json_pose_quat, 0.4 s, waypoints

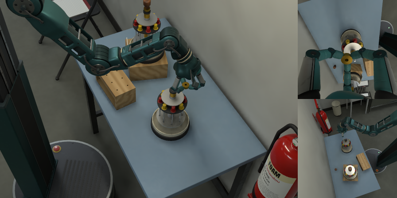R 580 42 305, 0 0 -100, -98 18 0, 21, tips 0 -20 135, 15 9 136, -16 9 135. Base. Camera 530 -964 1503, -5 62 -79, 100 10 1
{"arm": {"position": [0.580, 0.042, 0.305], "rotation": [0.000, -0.640, 0.768, -0.003], "gripper": 0.021, "thumb": [0.000, -0.020, 0.135], "index": [0.015, 0.009, 0.136], "middle": [-0.016, 0.009, 0.135]}, "base": [0.000, 0.000, 0.000]}

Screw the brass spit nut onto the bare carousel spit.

{"arm": {"position": [0.582, 0.041, 0.305], "rotation": [0.000, -0.640, 0.768, -0.002], "gripper": 0.006, "thumb": [0.000, -0.012, 0.130], "index": [0.008, 0.000, 0.130], "middle": [-0.009, 0.000, 0.129]}, "base": [-0.038, -0.001, 0.059]}
